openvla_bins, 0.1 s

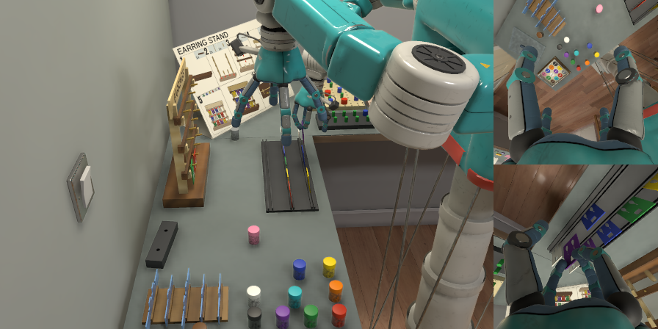R 172 -113 1469, -10 84 54, -99 -12 0, 56, tips 0 -58 123, 1 0 118, 0 11 124, -30 0 123. L 55 -78 835, 3 84 54, -9 -53 84, 126, tips 0 73 123, 73 0 123, 0 -73 123, -73 0 123. Base. Camera 812, -3 -84 -54

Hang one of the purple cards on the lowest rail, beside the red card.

116 123 120 128 123 135 82 128 128 128 128 128 128 128 128 128 128 128 128 128 128 128 128 128 128 255 128 128 128 128 128 128 128 128 128 128 128 128 128 128 128
